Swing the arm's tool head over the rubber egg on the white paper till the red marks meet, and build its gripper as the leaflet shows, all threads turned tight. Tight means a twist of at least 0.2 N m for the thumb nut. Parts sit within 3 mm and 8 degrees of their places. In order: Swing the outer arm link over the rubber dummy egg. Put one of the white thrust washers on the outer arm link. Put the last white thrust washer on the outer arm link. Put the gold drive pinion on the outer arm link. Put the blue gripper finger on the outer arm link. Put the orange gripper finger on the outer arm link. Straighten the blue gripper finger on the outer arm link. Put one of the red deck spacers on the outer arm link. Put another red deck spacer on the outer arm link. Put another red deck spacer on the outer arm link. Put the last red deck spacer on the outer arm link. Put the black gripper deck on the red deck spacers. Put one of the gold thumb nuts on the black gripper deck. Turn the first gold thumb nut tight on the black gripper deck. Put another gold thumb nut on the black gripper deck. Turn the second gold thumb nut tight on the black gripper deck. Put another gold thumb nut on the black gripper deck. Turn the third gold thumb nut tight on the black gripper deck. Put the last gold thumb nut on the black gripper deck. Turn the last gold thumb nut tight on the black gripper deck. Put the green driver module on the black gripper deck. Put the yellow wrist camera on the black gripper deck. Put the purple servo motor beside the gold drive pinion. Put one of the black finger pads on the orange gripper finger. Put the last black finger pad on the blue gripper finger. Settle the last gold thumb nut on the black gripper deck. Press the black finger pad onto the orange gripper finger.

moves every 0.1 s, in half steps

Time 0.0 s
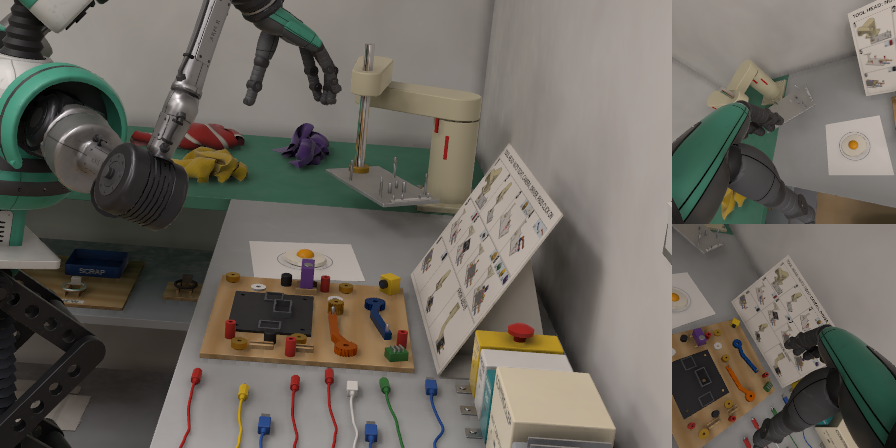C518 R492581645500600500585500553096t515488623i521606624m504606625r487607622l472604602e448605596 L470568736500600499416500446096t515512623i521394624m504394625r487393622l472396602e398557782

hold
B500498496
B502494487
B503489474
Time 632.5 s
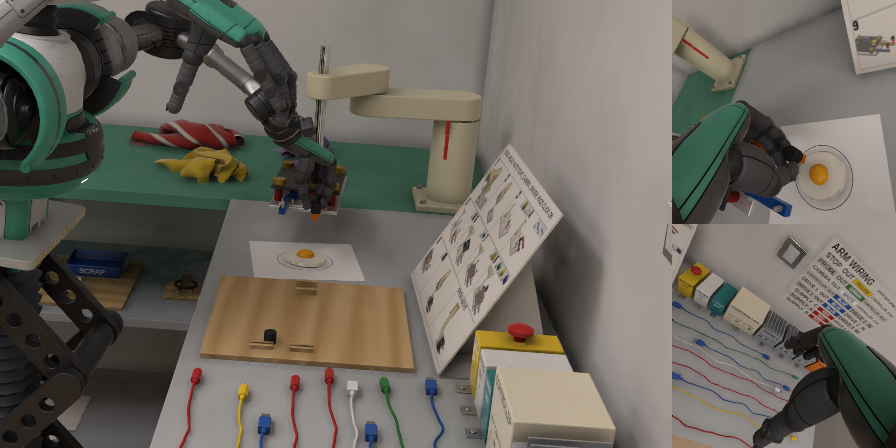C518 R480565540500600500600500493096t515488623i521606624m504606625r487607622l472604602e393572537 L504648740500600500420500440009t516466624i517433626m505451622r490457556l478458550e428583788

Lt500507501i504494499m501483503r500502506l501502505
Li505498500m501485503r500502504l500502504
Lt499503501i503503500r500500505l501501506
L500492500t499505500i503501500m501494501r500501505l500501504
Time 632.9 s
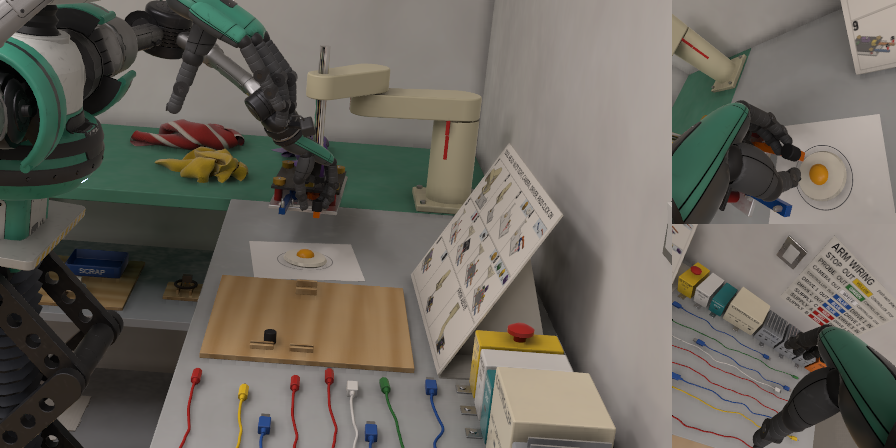C518 R480565540500600500600500493096t515488623i521606624m504606625r487607622l472604602e393572537 L504648740500600500420500440025t515472625i522430626m506434625r490459561l478460556e428583788

L500472500i502501500l501501504
L500456497r500501503l500500502
L499452489500504500500i501500500r500500502
L497460473500508500500m500499500l500500501
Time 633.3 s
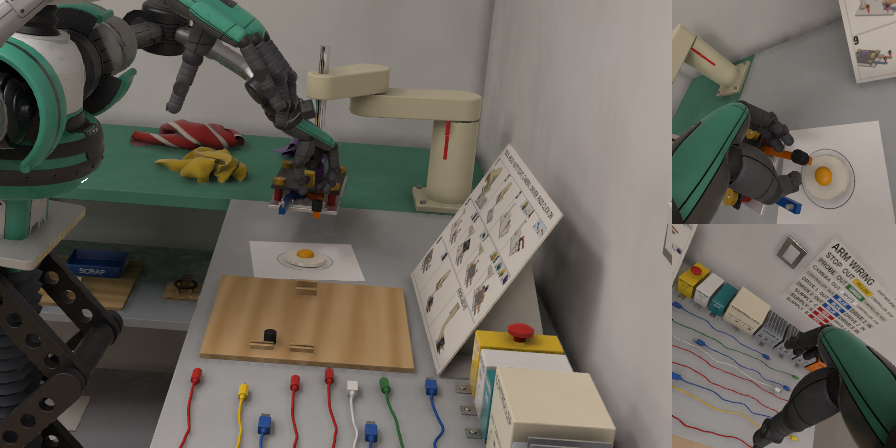C518 R480565540500600500600500493096t515488623i521606624m504606625r487607622l472604602e393572537 L504640739500600500419500442031t515476624i524430626m507430625r490460566l478461559e427581788

L493482447500516500500
L491500421500522500500
L488510403500528500500e552478473
L486510396500530500500e558476466
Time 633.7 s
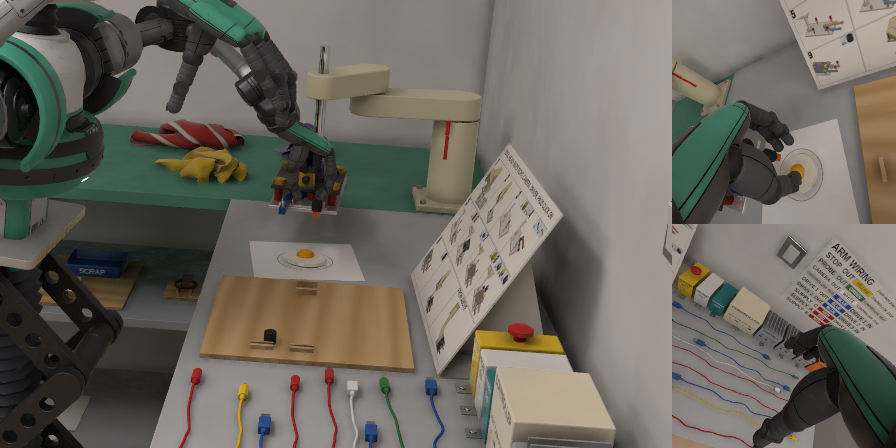C518 R480564540500600500600500493096t515488623i521606624m504606625r487607622l472604602e393572537 L502639721500600501410500457031t515476624i524430626m507430625r490460566l479461560e434578784

L486510393499532502500e561476460
L486514393499532502500e564478450
L486514393498530499500
L485518395498530499500
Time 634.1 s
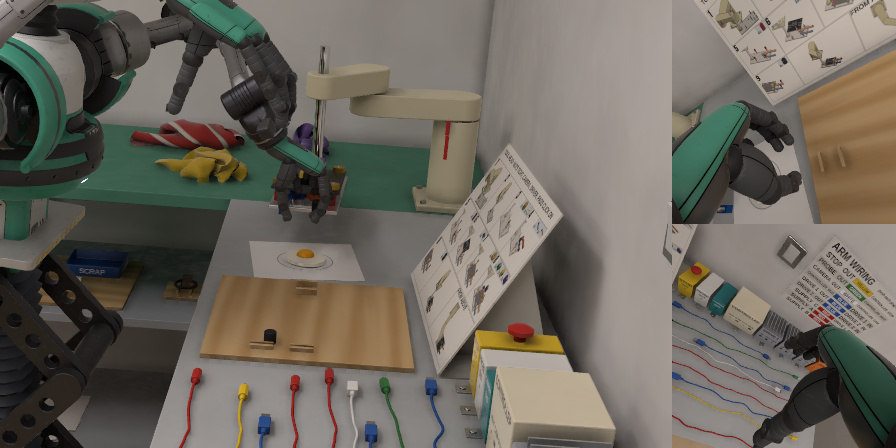C518 R480565540500600500600500493096t515488623i521606624m504606625r487607622l472604602e393572537 L500643698500600501402501478031t515476624i524430626m507430625r490460566l479461560e448573774

L486518396497530500500
L486522396499530502500
L486524396500528500500
L485528398498528499500
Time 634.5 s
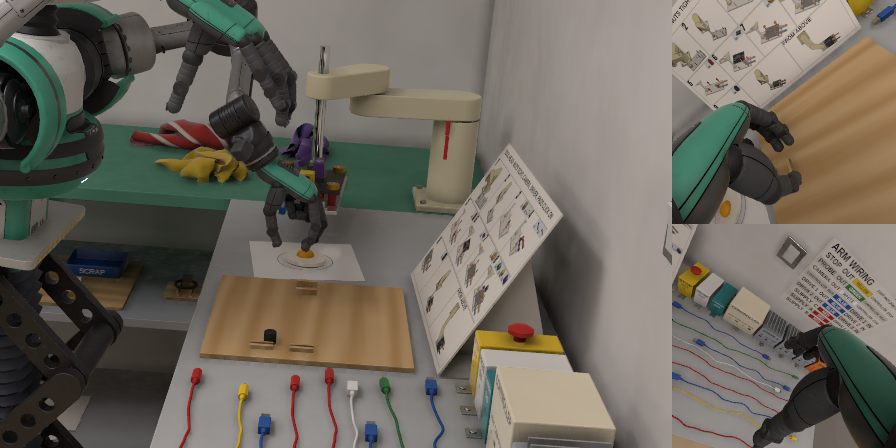C518 R480565540500600500600500493096t515488623i521606624m504606625r487607622l472604602e393572537 L497648676500600501400500499031t515476624i524430626m507430625r490460566l479461560e461573759

L487530399497528500500e544510421
L487532399497528500500
L487534399498528499500
L487534402498526499500
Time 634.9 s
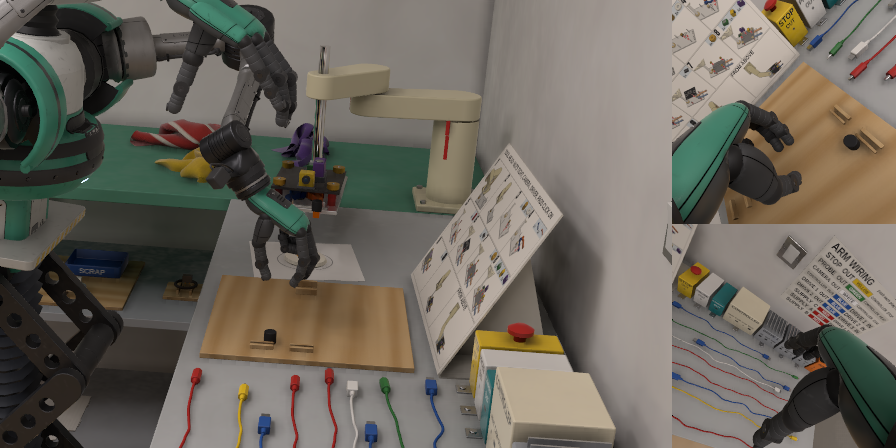C518 R480565540500600500600500493096t515488623i521606624m504606625r487607622l472604602e393572537 L494655654500600501402500520031t515476624i524430626m507430625r490460566l479461560e470576742

L487534410498526499500
L490534426498522499500
L494534452498514499500
L498530477
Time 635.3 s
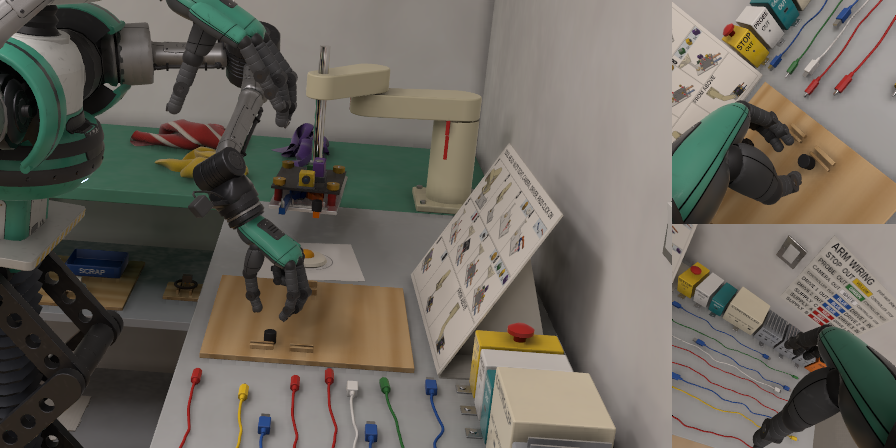C518 R480565540500600500600500493096t515488623i521606624m504606625r487607622l472604602e393572537 L492662640500600500405500533031t515476624i524430626m507430625r490460566l479461560e473582729

L500516494
hold
hold
hold
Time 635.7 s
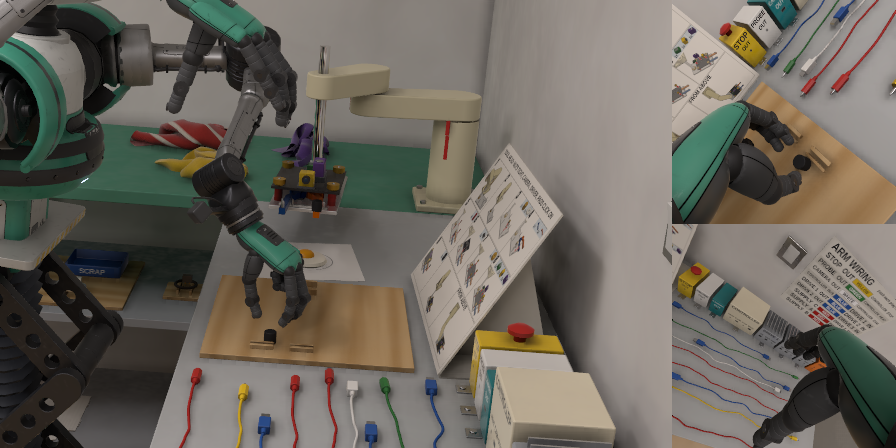C518 R480565540500600500600500493096t515488623i521606624m504606625r487607622l472604602e393572537 L492663640501600500405501532031t515476624i524430626m507430625r490460566l479461560e474583728

L502516501
L503532503
L502538501
L500530500
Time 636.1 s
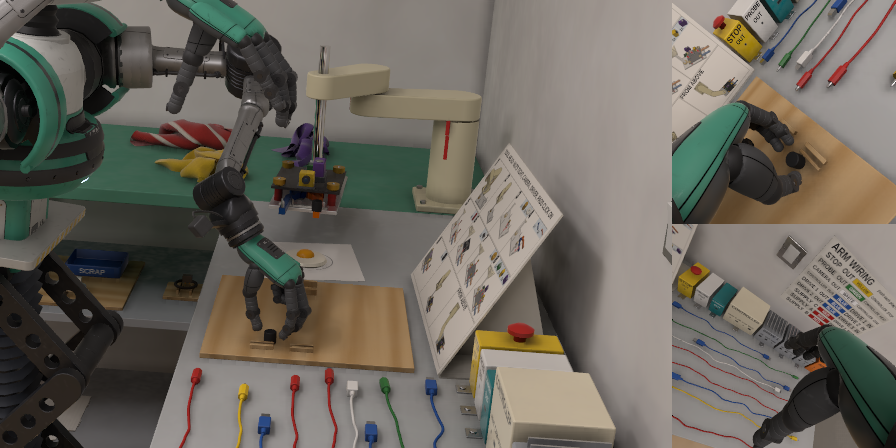C518 R480565540500600500600500493096t515488623i521606624m504606625r487607622l472604602e393572537 L493669640500600500405500532031t515476624i524430626m507430625r490460566l479461560e474586727

L499518502
L500506500500500500500
L500500500
Lt500498500i500504500m500502500
Lt500495500i500506500m500505500
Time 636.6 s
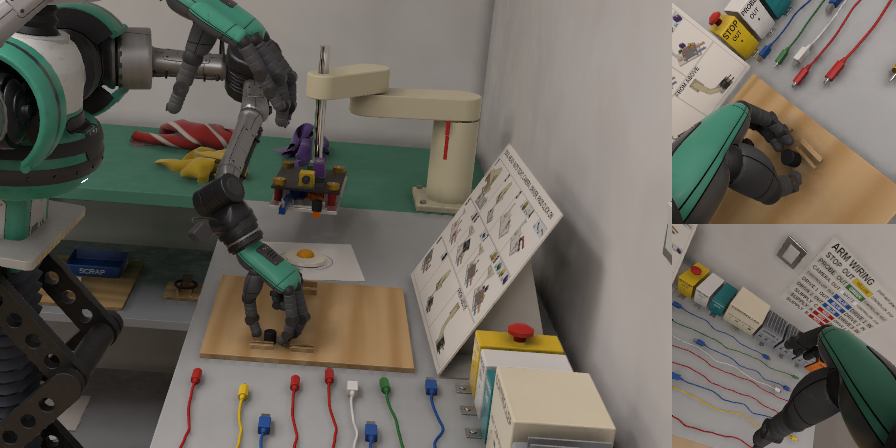C518 R480565540500600500600500493096t515488623i521606624m504606625r487607622l472604602e393572537 L493671640500600500405500532030t515476624i524431626m507430625r490460566l479461560e474587727

Li500506500
Lt500496500i500506500m500505500
Lt500496500i500506500m500505500
Li500506499m500505500
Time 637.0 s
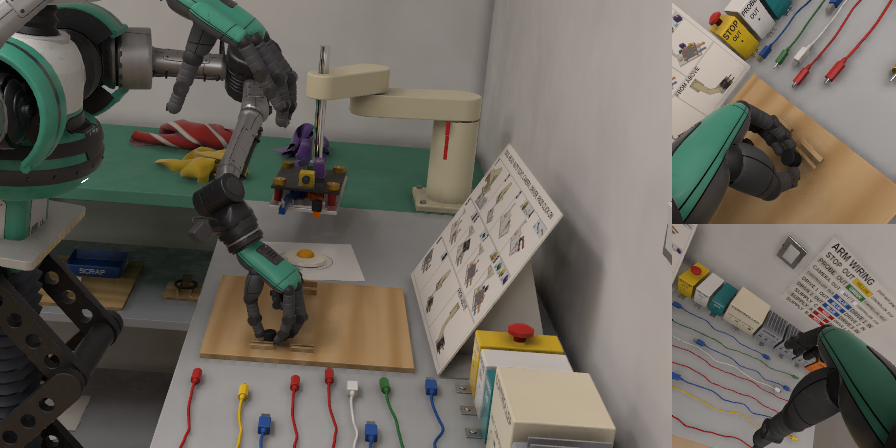C518 R480565540500600500600500493096t515488623i521606624m504606625r487607622l472604602e393572537 L493671640500600500405500532018t515470624i524438626m507436625r490460566l479461560e474587727

Lt500496500i500501499m500505500
Lt500496500m500505500
Lt500501500m500505500
Lm500505500
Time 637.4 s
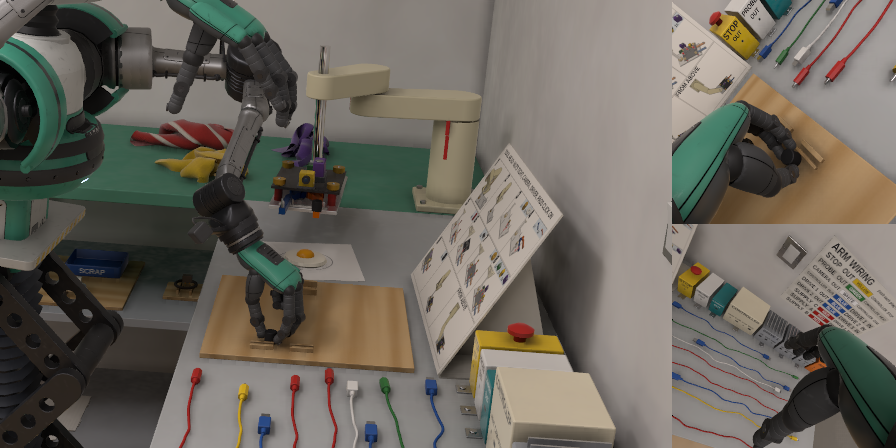C518 R480565540500600500600500493096t515488623i521606624m504606625r487607622l472604602e393572537 L493671640500600500405500532013t515468625i524438625m507442625r490460566l479461560e474587727

Lt501494498i499503499m500502499
Lt502482495i498508498m499506497r500500497l500499498
Lt503473490i498513496m499509494l501500497
L500496500t503474489i498515495m499512493l501499497
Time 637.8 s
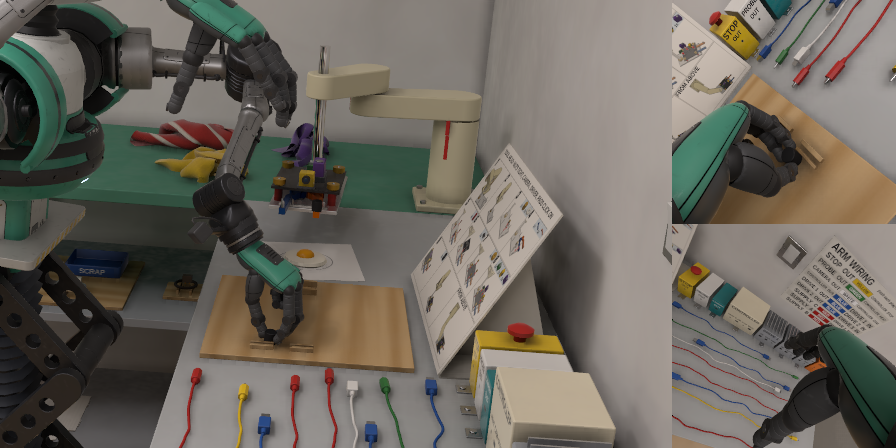C518 R480565540500600500600500493096t515488623i521606624m504606625r487607622l472604602e393572537 L493671640500600500405500532007t514464623i524438625m506446624r490460564l479461558e474587727

L499480504t504476490i497517494m499510495r500500497l501499497
L501462511500496500500t504478491i496518493m500507497
L504458538500484500500i496520492m500502499r500500497l500500498
L506462563500474500500t506478491i496521492m500501500r500500497l500500498
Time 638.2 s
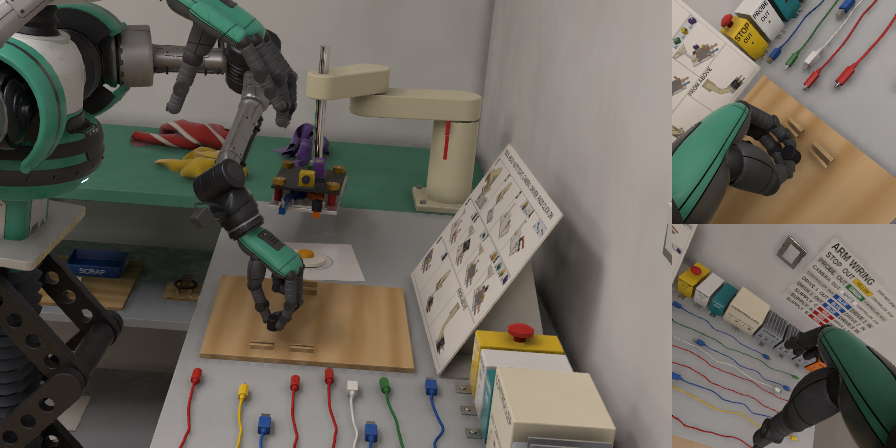C518 R480565540500600500600500493096t515488623i521606624m504606625r487607622l472604602e393572537 L493665644500600500404500528001t513461623i525437626m506452621r490460561l479460555e473584730

L506464579500468500500
L507464587502464501500i495521492r500499497l500499498
L507464590502464501500
L507464590502464501500i496523491m500501500l500499498
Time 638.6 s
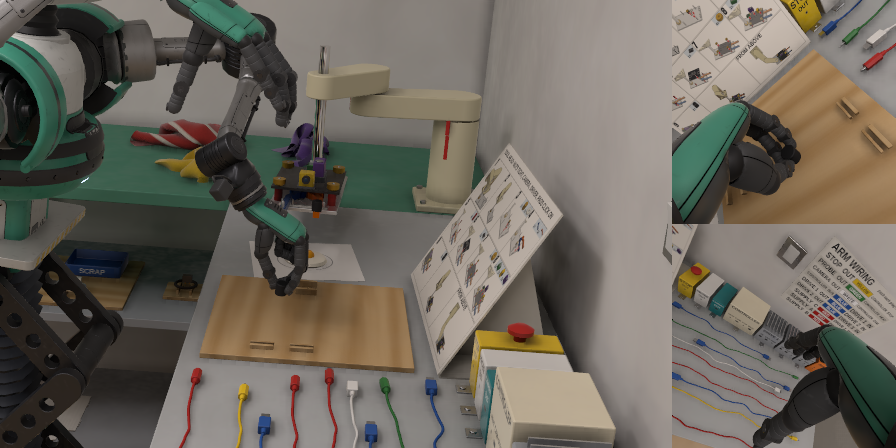C518 R480565540500600500600500493096t515488623i521606624m504606625r487607622l472604602e393572537 L494657662500600500400500503001t513460623i525437626m505452621r491459558l479459553e470579743

L504466590502462501500r499499498e473476559
L504468590502462501500
L503470592502464501500t508480492m500505497r499499499
L503472595503464500500t510480492m500506497r500498499
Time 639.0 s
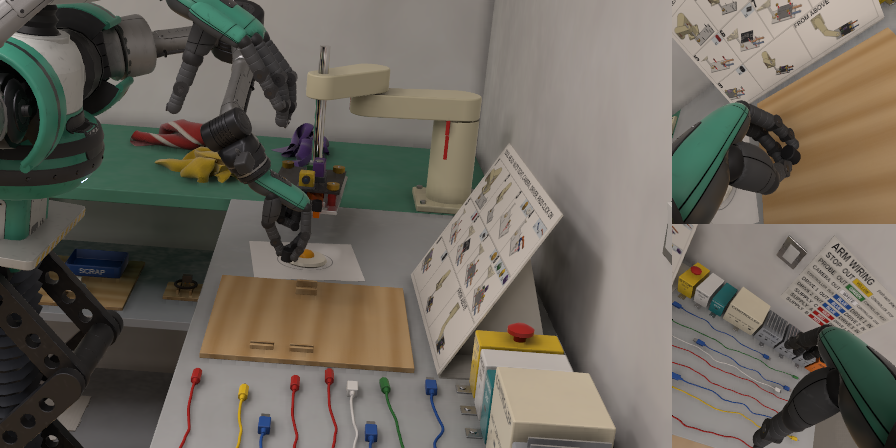C518 R480565540500600500600500493096t515488623i521606624m504606625r487607622l472604602e393572537 L495650681500600500403500477000t510458622i528439626m505452622r490458556l478459551e463576756

L500472598503464500500
L498476601500464500500t512481492i492521491m500504498
L495478604500462500500
L492480604502462501500t513480491m500504497
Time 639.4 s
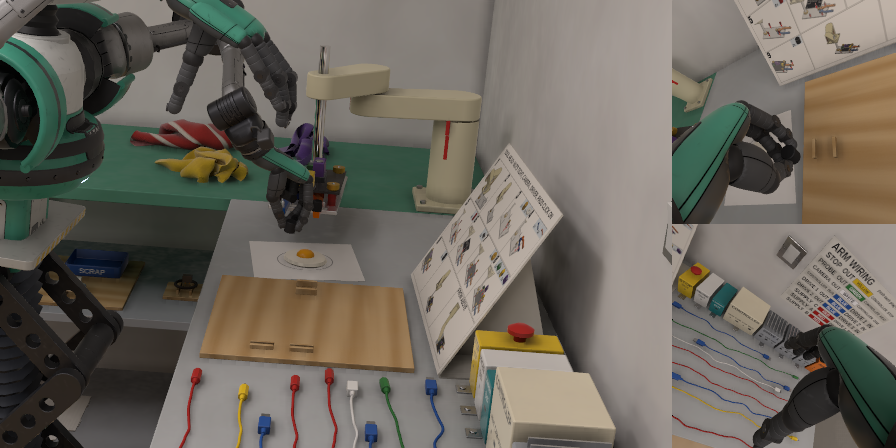C518 R480565540500600500600500493096t515488623i521606624m504606625r487607622l472604602e393572537 L494645702501600499412500452000t512459623i524436626m505454621r490457556l478459551e452575771

L492482604502464501500t511481492i496521492m500502498
L490486604502464501500
L490486604503464500500t505479491i498525490e429512549
L489486602503466500500e429510539
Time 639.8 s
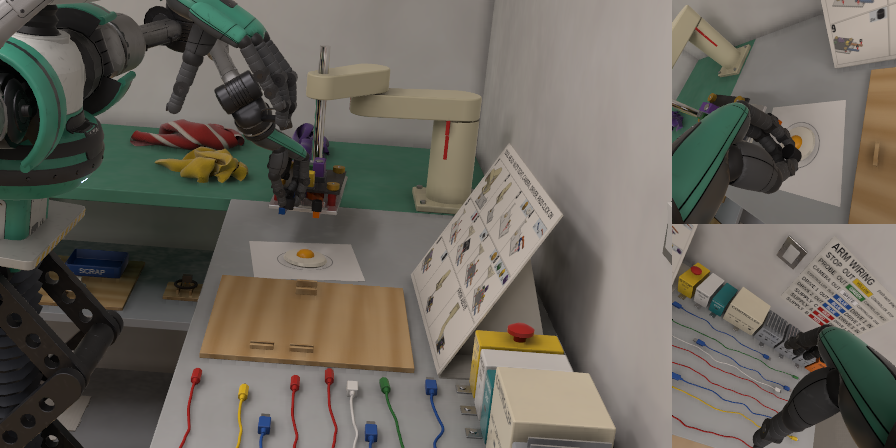C518 R480565540500600500600500493096t515488623i521606624m504606625r487607622l472604602e393572537 L492642724500600500428500431000t517461623i524435627m505456619r490457556l478459551e437578783

L492488593502466501500e439516534
L492496580502470501500
L496508557503480500500
L497520531t506480491i493524490
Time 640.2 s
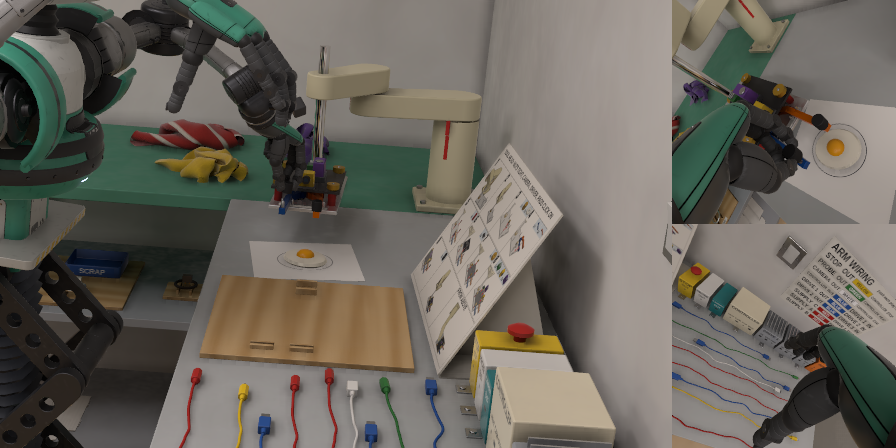C518 R480564540500600500600500493096t515488623i521606624m504606625r487607622l472604602e393572537 L490641740500600500443500418000t516461623i527437626m505456619r490457556l478459551e426582788

L500514513t505487495i493521492m500497502
L500504503t504495498i495515495m500494503l500499499
L500500500500498500500t504494498
Lt504488496i498516494m500497501
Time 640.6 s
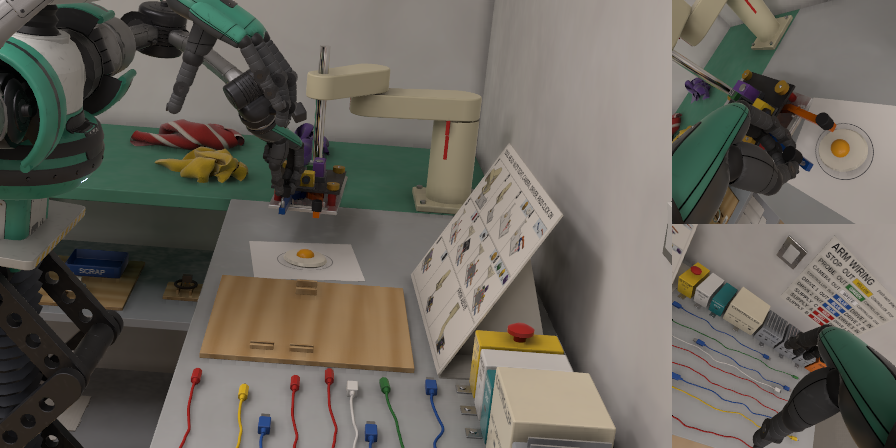C518 R480565540500600500600500493096t515488623i521606624m504606625r487607622l472604602e393572537 L490643742500600501444501417005t517465624i524438626m505452622r490456555l478458551e425583789

Lt504484495m500502499
Lt504486496i497513496
L498502499t503489497i498511496m500501500
L497504500t503486496i498513496
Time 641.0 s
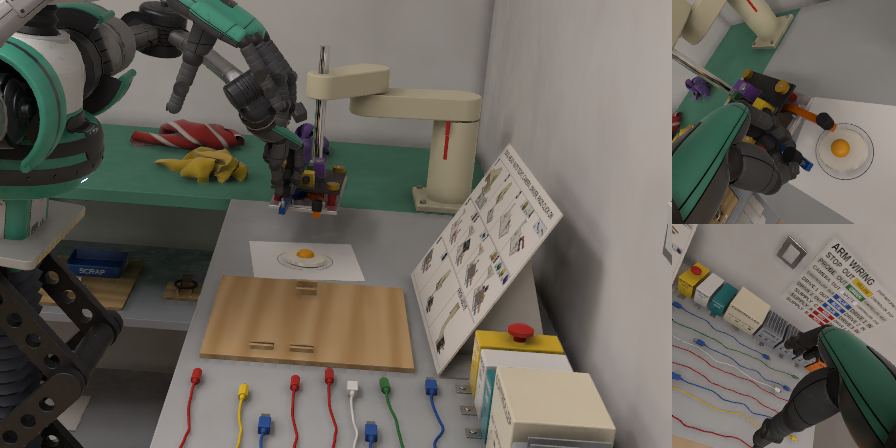C518 R480565540500600500600500493096t515488623i521606624m504606625r487607622l472604602e393572537 L490643742500600500445500417004t517465625i524438626m505453621r490456555l478458550e425583789

L497506500t503483494i498515494m500501499
L497506500t503482493i497515494m500502498
L497506500t504481493i497517494m500504498
L497508500t504482494m500503499
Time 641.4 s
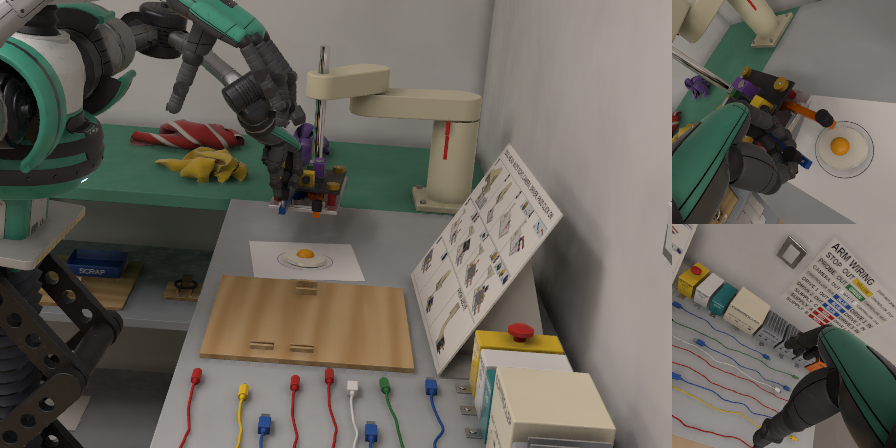C518 R480565540500600500600500493096t515488623i521606624m504606625r487607622l472604602e393572537 L489644742500600501445501417003t515464624i524438626m505454620r490456555l478458550e425583789

L498508499m500502500
L500506500m500499501
L500504500
L500506500
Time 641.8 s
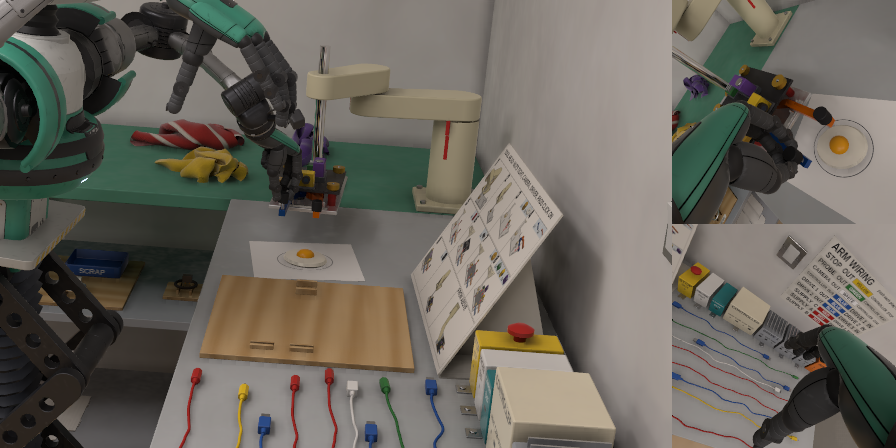C518 R480565540500600500600500493096t515488623i521606624m504606625r487607622l472604602e393572537 L489646742500600501445501417002t515463624i526439626m505454621r490456555l478458550e425584789

L500508500
L500508500t506483494i495518493m500501500
L501508498504500498500
L500506497508500499500
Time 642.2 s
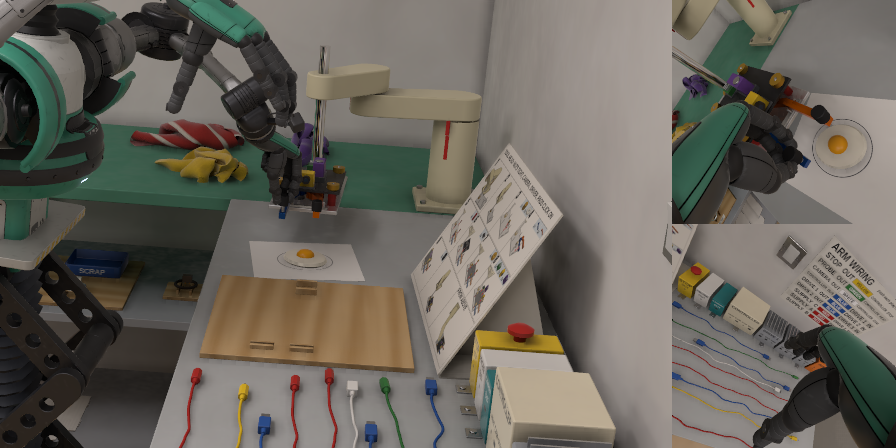C518 R480565540500600500600500493096t515488623i521606624m504606625r487607622l472604602e393572537 L490647742501600502445502417002t515463624i525438626m505454621r490456555l478458550e426584788

L498508496511500499500t506480493i495519493m500501499
L498510496511500499500t506478491i495521491m500502498
L498512496513500500500t506475490i495522491m500503498
L498516496511500502500
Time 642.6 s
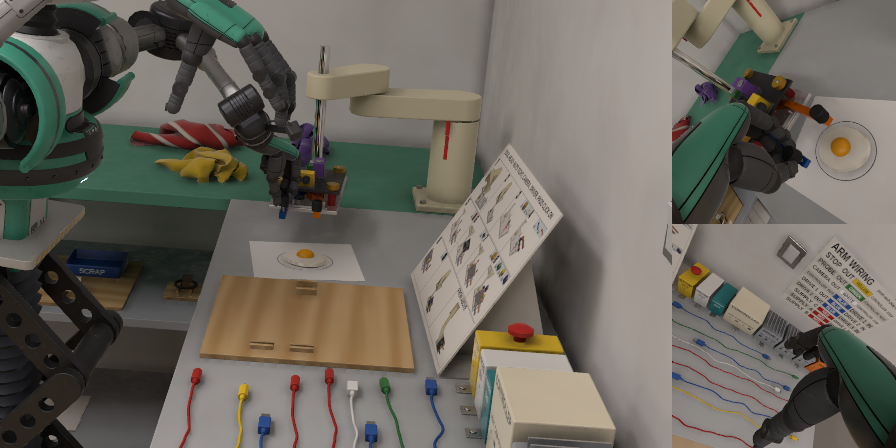C518 R480565540500600500600500493096t515488623i521606624m504606625r487607622l472604602e393572537 L489648741502599510445510417002t516463624i523437626m506455620r490456555l478458550e431583786

L500518497507500501500t505476490
L502500501500500500500m500501500
L503492503500500500500
Lt502475490m500499501
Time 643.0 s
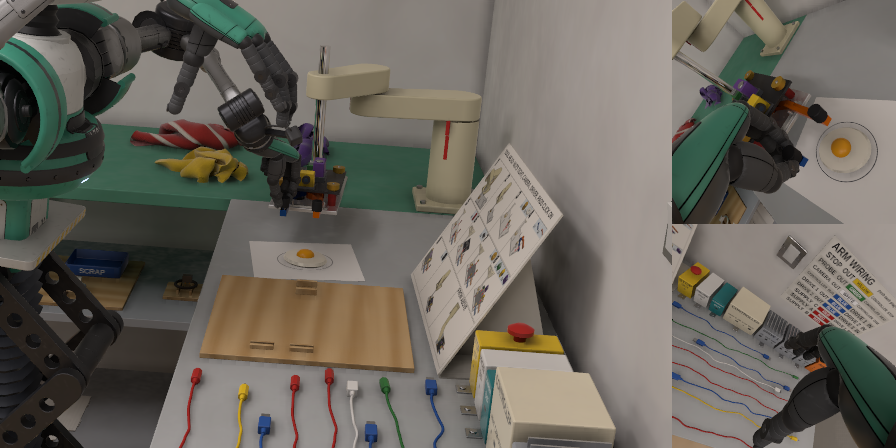C518 R481565540500600500600500493096t515488623i521606624m504606625r487607622l472604602e393572537 L490648741502599513445512418001t517463624i520437626m506457619r490456555l478458550e432582785

hold
hold
L500500500
Lt501478491
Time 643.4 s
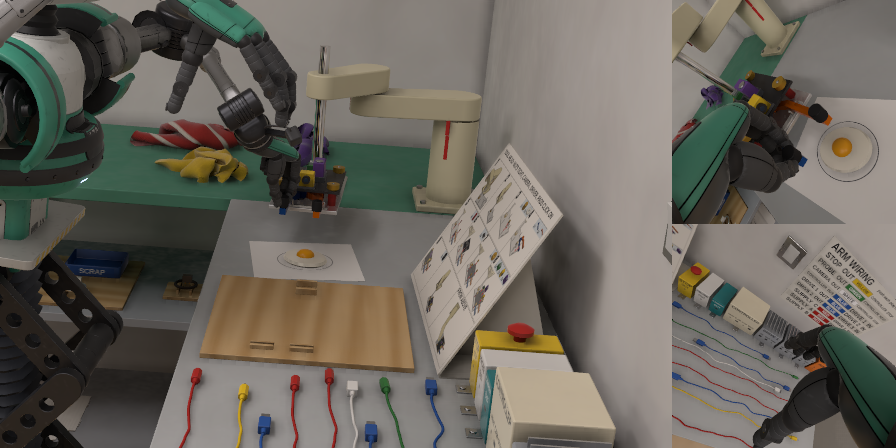C518 R480565540500600500600500493096t515488623i521606624m504606625r487607622l472604602e393572537 L489648741502599513445512418001t516463624i520437626m505456620r490456555l478458550e433582785

L498496499t500484494i501520492m500496502
L497488497502500501500
L497486497t500484494i500520493
L498490496t501485495i498518494m500499501
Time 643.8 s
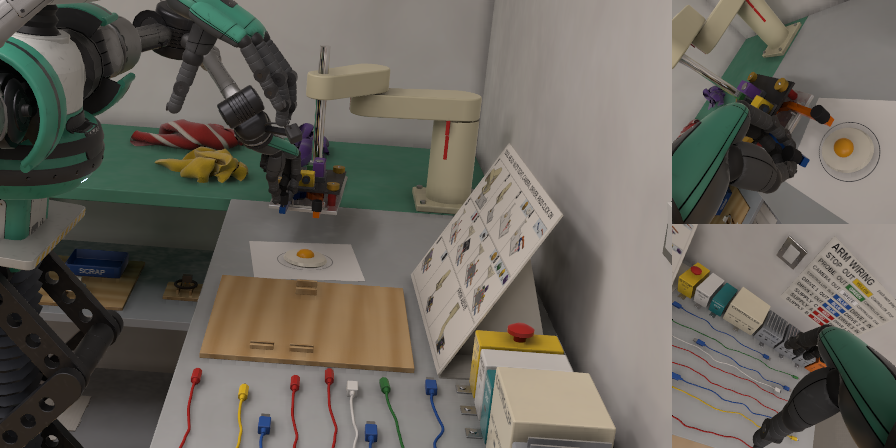C518 R480565540500600500600500493096t515488623i521606624m504606625r487607622l472604602e393572537 L489646741502599514445512418001t514462624i524437626m505454621r490456555l478458550e433582785

Lt503483494i497519493m500501500
Lt503480492i496521492m500502499
Lt504478491i496522491m500503498
hold
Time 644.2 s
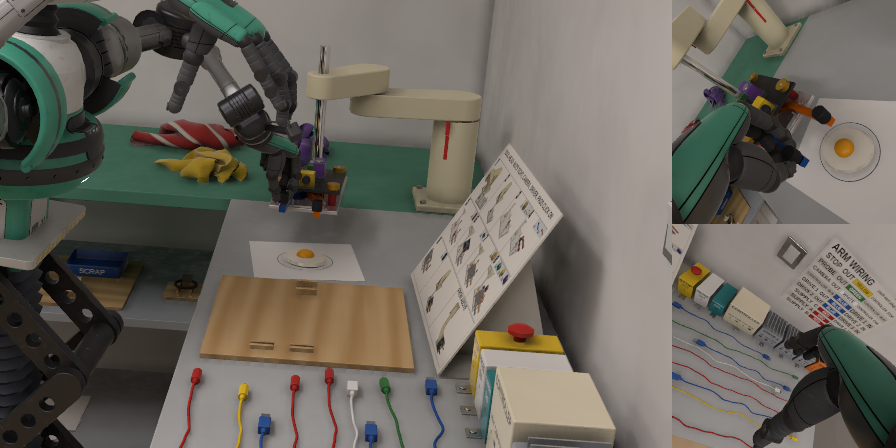C518 R480565540500600500600500493096t515488623i521606624m504606625r487607622l472604602e393572537 L489646741501599514445512418001t514462624i524437626m505454621r490456555l478458550e433582785

L498494499t504477490i496524490m500504498
L498490499497500500500
L499490502492502501500
L499496504486502501500t506478491
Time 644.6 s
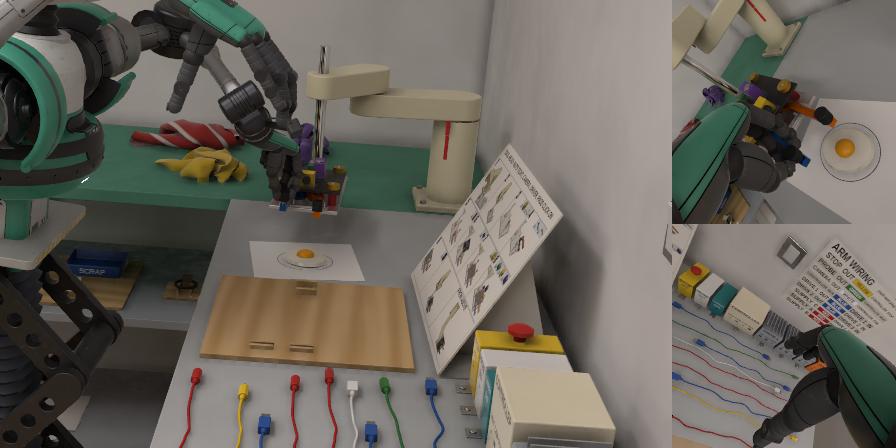C518 R480565540500600500600500493096t515488623i521606624m504606625r487607622l472604602e393572537 L489645741501599511444510417000t514461624i531440626m506454621r490456555l478458550e431582786

L499498504483500501500
L499498504483500501500
L499500504489502501500t506480492i489521491m499504498
L499502502t506488496i490516494m500500501
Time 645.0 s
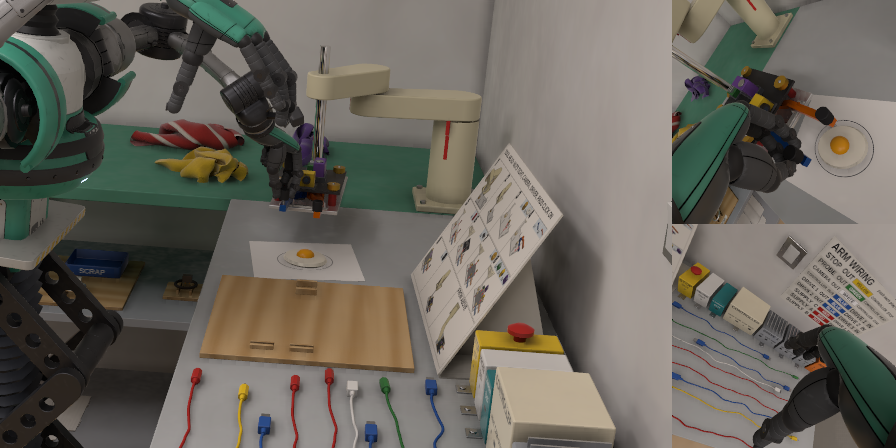C518 R480565540500600500600500493096t515488623i521606624m504606625r487607622l472604602e393572537 L489645742500600500444500417000t513461624i529440626m506454621r490456555l478458550e424584789

L500504500t506491497i492514495m500498501
L500506500t506488496i497518494m500499501
L500508500t505483494i497519493m500500499
L500508500t504481493m500501499
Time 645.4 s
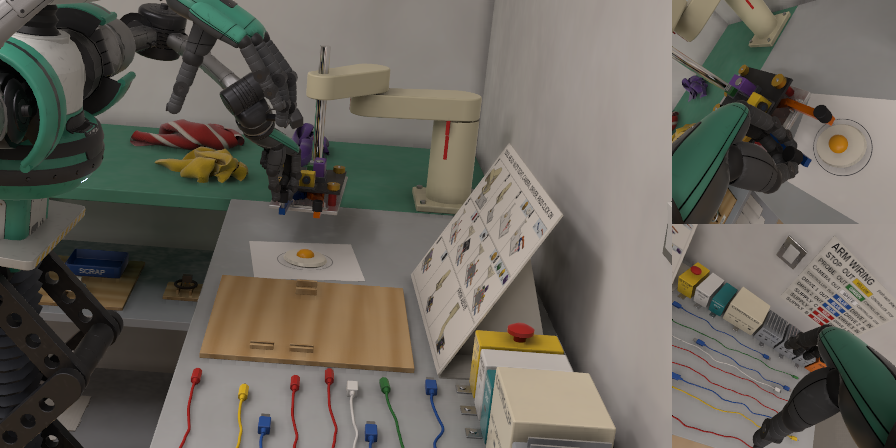C518 R480565540500600500600500493096t515488623i521606624m504606625r487607622l472604602e393572537 L489646742500600500444500417002t515464625i525439626m506454622r490456555l478458550e424584789

L500508500t504488497i496515495m500498501
L500506500
L498506499504500498500
L498506496510500498500t504487496
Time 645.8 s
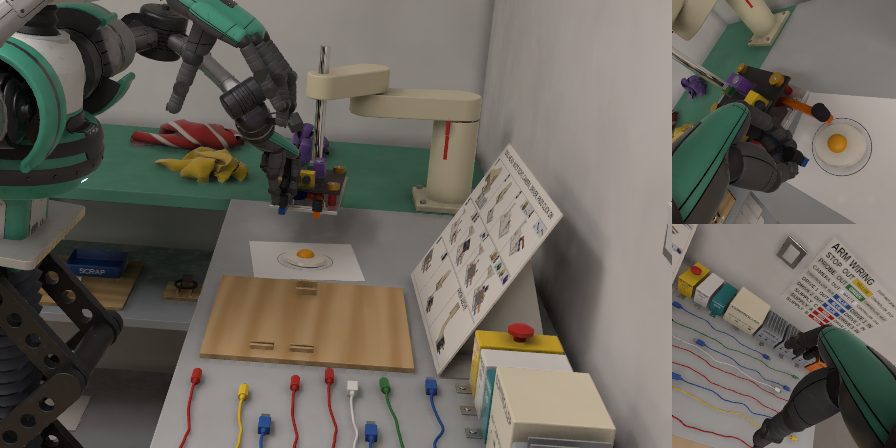C518 R480565540500600500600500493096t515488623i521606624m504606625r487607622l472604602e393572537 L489648742501600501444501417003t515464625i524439626m506453622r490456555l478458550e425584789

L500506494511500499500t504484495i497516494m500501500
L500506494511500499500t504486496
L500506494511500499500t504487496i497515495m501500500
L500506494511500499500t504486495i496516494m500500499
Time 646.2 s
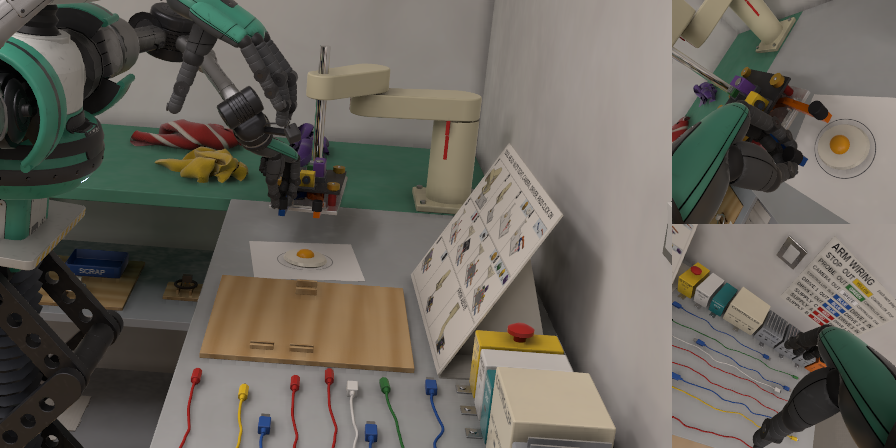C518 R480565540500600500600500493096t515488623i521606624m504606625r487607622l472604602e393572537 L489649741502600510444509418003t515464625i525439627m506453622r490456555l478458550e430583786

L500508497t505483494i496517493m500502499
L498510499503500500500t505481493i496519493m499503499
L499508502t505478492i497521492m500504498
L499506502t505481493i497519493m500502499
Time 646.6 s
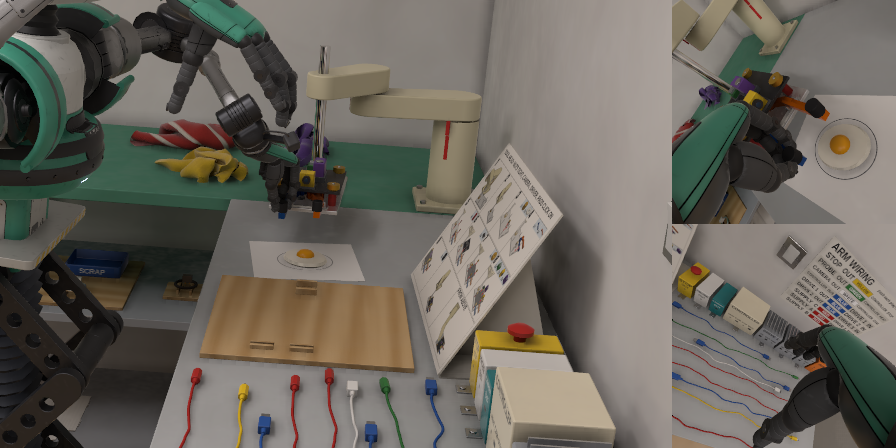C518 R480565540500600500600500493096t515488623i521606624m504606625r487607622l472604602e393572537 L489650741502599513444512418002t515463625i525438627m506455622r490456555l478458550e433583785

L499508502t505479492i496520492m500502498
L500510500t505476490i494522491m499503498
L500512500t505474489i495523490m499504497
L499514502t506474489
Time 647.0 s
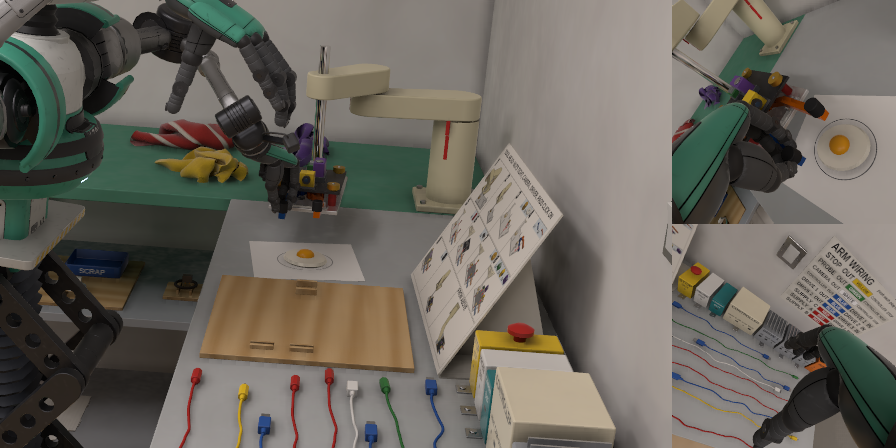C518 R480565540500600500600500493096t515488623i521606624m504606625r487607622l472604602e393572537 L489651741503599513444513418001t514462624i525438626m505455621r490456555l478458550e433584785

hold
Li491523490
hold
hold
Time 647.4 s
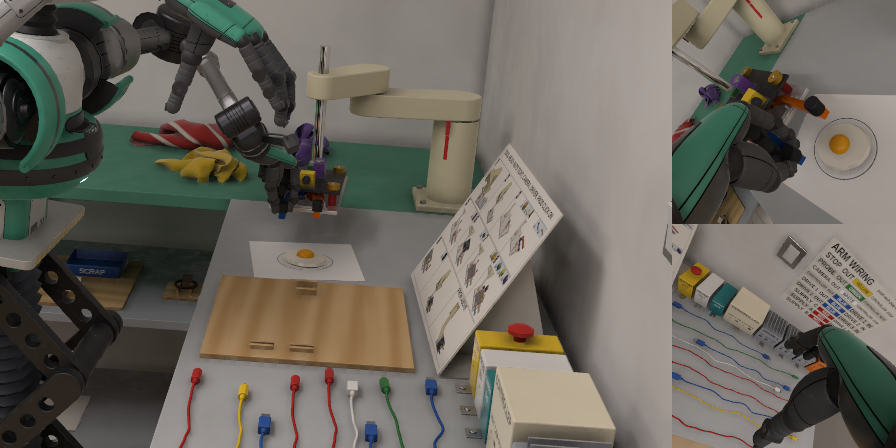C518 R480565540500600500600500493096t515488623i521606624m504606625r487607622l472604602e393572537 L489651741503599513444513418000t514462624i528439626m505455620r490456555l478458550e433584785

L502502501495500503500t508475489
L503494503490500505500
L503492503488500505500
L502490504487500502500t508478491m501502499
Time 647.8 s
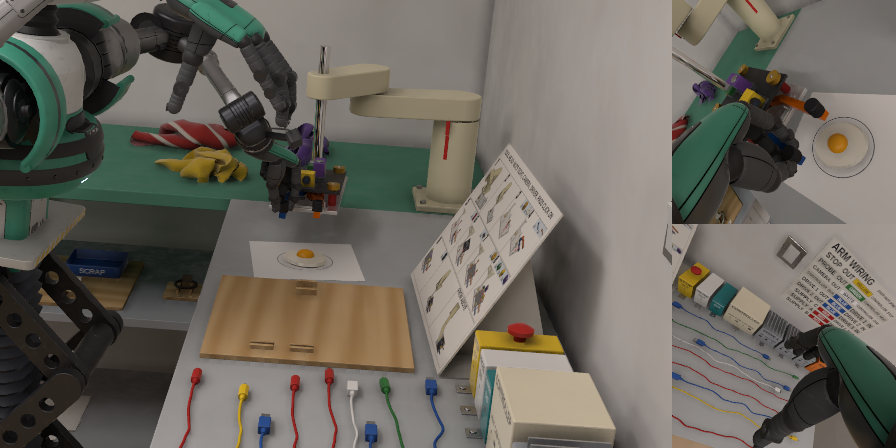C518 R480565540500600500600500493096t515488623i521606624m504606625r487607622l472604602e393572537 L489651741500600508444507417000t514462624i528439626m505456620r490456555l478458550e430584786

L500490506487500502500t507486495i493518493m501498501
L500492506489500501500t506489497i494515495m501497502
hold
L500500503497500500500t506486496i496517494m500499501
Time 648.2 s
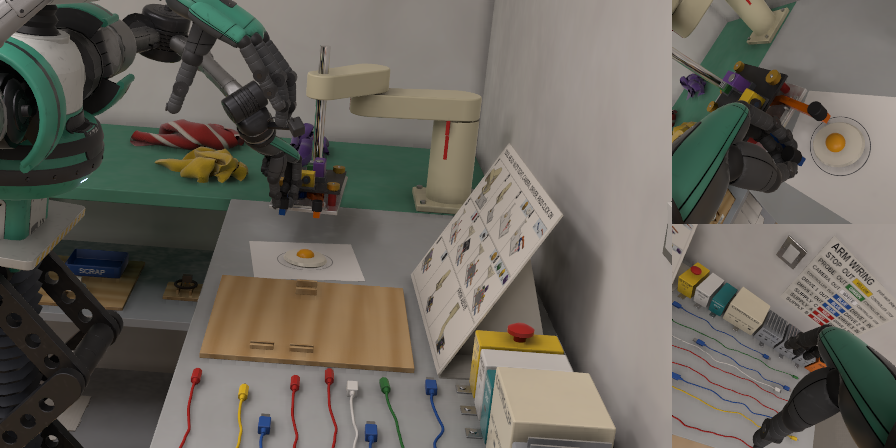C518 R480565540500600500600500493096t515488623i521606624m504606625r487607622l472604602e393572537 L489649742500600500444500417002t514463625i525439626m506454621r490456555l478458550e426585788

L500500500t507482494i495518493m500501500
Lt507479492i495519492m500502499
Lt508475489i495521491m500503498
Lt508472488i495523490m499505497
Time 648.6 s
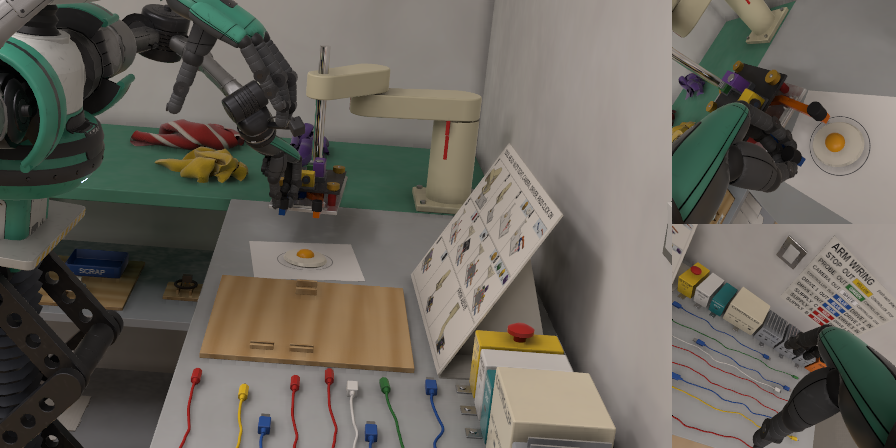C518 R480565540500600500600500493096t515488623i521606624m504606625r487607622l472604602e393572537 L490649742500600500444500417001t514463625i525439626m506455621r490456555l478458550e425585788

L502500501t508473488m499504497
Lt508481493i496520493m500501500
Lt508485495i500515495m501500500
Lt503495499i501505499
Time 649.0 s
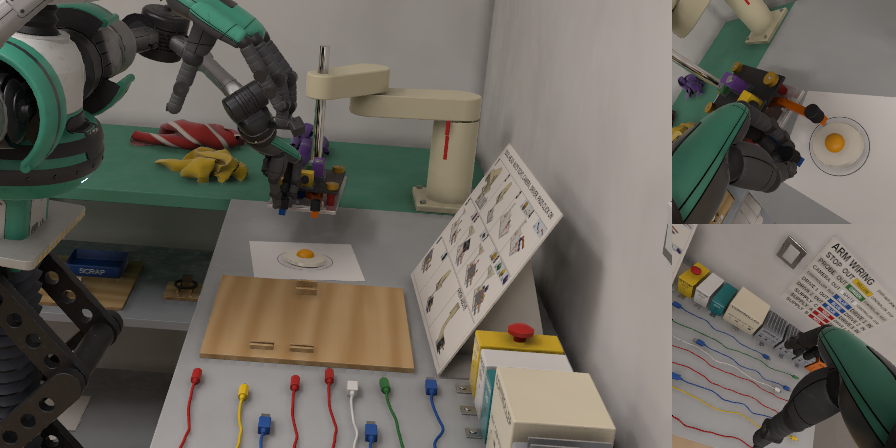C518 R480565540500600500600500493096t515488623i521606624m504606625r487607622l472604602e393572537 L490649742500600500444500417002t514463625i522438627m505455621r490456555l478458550e425585788

Lt499500500i499500500m499500500
L500500500t499501500i499499500m499499500
Lt499501499i499498499m499498500
Lt500502499i499498499m500496500
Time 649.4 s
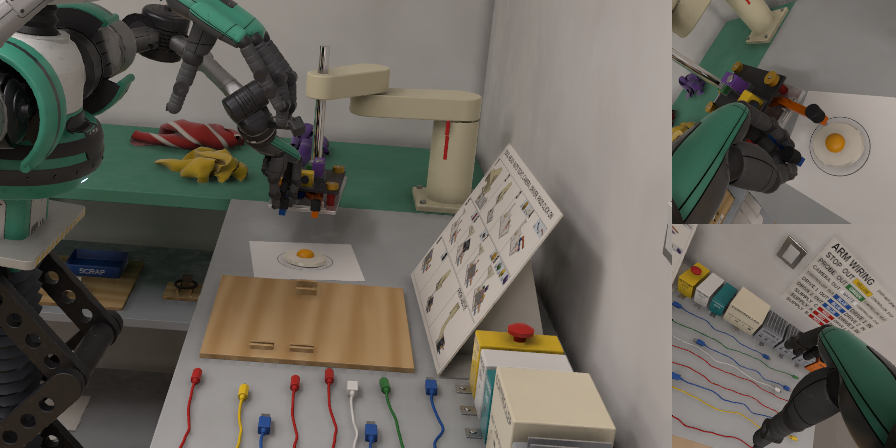C518 R480565540500600500600500493096t515488623i521606624m504606625r487607622l472604602e393572537 L490649742500600500444500417005t513465625i521435627m504455621r490456555l478458550e426585788

Lt500506499i499495499m500491501r500501501l500501501
Lt501509500i501493499m500483503r500503503l501503503
Lt501507500i502496499m500483503r500501505l500502504
Lt502503500i502501500m502488503r500503505l501502506
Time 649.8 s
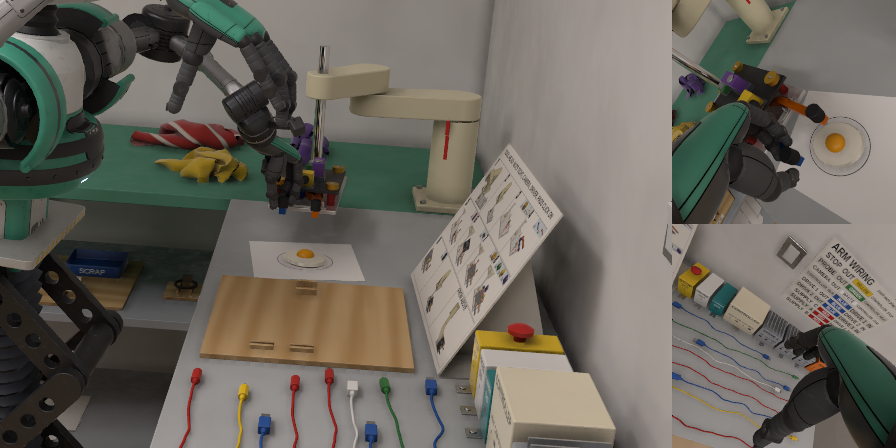C518 R480565540500600500600500493096t515488623i521606624m504606625r487607622l472604602e393572537 L490649742500600500444500417023t514473624i522429625m504439623r490459558l478460553e426585788

L500496500i502504500r500501507
L500480500l500500503
L500462500l500500502
L500454500r500500502l500500502
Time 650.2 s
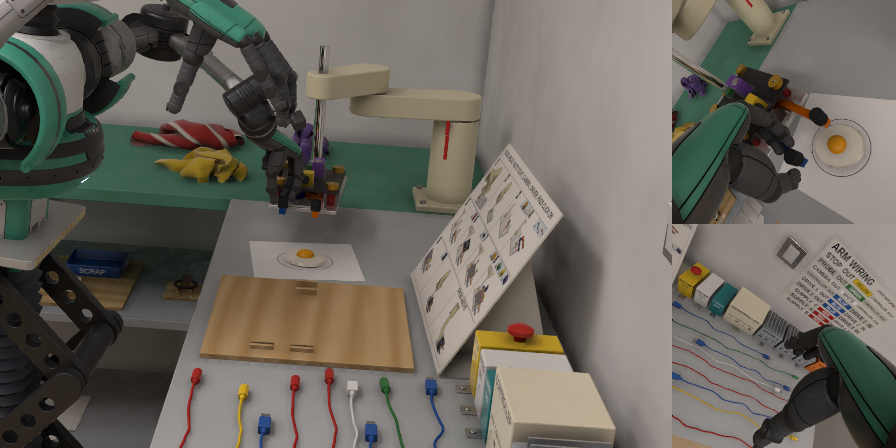C518 R480565540500600500600500493096t515488623i521606624m504606625r487607622l472604602e393572537 L490645742500600500444500417024t515473624i524433625m506434625r490460565l478461558e425584789

L500460500m500499500
L500476500
hold
hold
